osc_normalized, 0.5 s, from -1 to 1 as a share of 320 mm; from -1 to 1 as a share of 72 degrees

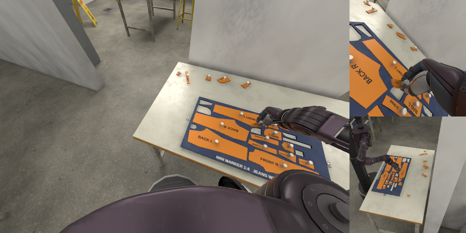R 322 -409 884, 0 1 -100, 93 -38 0, 6, tips 13 29 105, 21 47 106, 6 47 105, -8 34 51, -18 33 47. Base. Camera 118 -13 1343, 53 -7 -85, -14 -99 0

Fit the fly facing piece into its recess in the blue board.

[-0.134, -0.392, -0.096, -0.005, -0.003, -0.421, 1.00, 0.000, 0.000, 0.000, 0.000, 0.000, 0.000, 0.000, 0.000, 0.000, 0.000, 0.000, 0.000, 0.000, 0.000, 0.000, 0.000, 0.000, 0.000]
